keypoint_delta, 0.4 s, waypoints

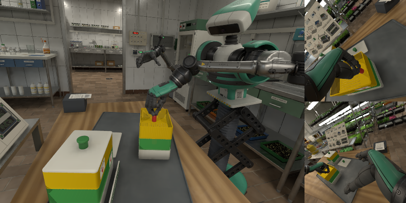R -11 111 941, 19 48 -85, -97 -4 -24, 96, tips 15 -12 123, 21 106 124, 4 106 125, -13 107 122, -28 104 102. L 25 255 584, -8 100 -2, 98 8 16, 0, tips 15 -41 125, 24 -51 125, 6 -53 125, -10 -40 66, -21 -39 60. Camera 388, 2 34 94, 100 -6 0

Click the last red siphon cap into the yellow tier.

R500500500 L500515500500501499500501499t501491497i498507498m500505498r500500498l500499497
